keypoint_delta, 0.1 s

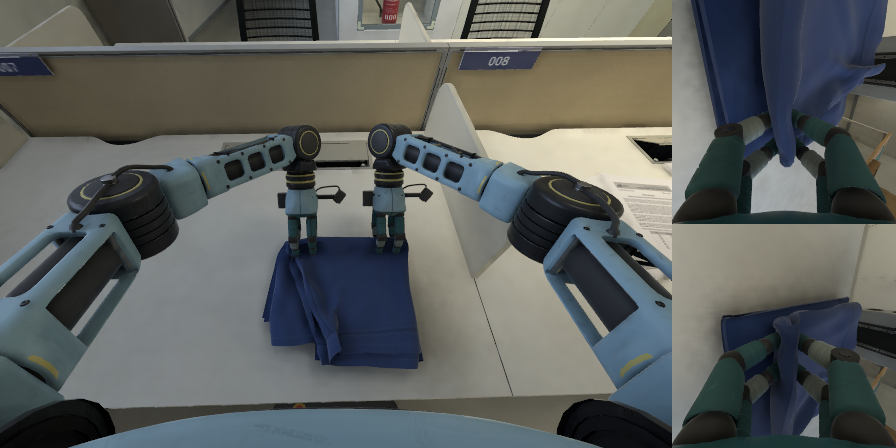R 111 528 308, 2 79 -61, 3 -61 -79, 3, tips 20 -5 130, 19 13 131, -19 11 131, -19 -7 130. L -69 529 303, 2 79 -61, 3 -61 -79, 1, tips 18 8 130, 19 -9 131, -19 -8 131, -19 10 132. Base. Head 0 55. Camera 1348, 0 82 57, 100 0 0

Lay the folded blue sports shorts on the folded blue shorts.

R498512513502493490502497497t499527482i500459470m500459469r500538469 L499512513501497498501493490t500471481i500541467m500542465r500457466 B500500500 E500500
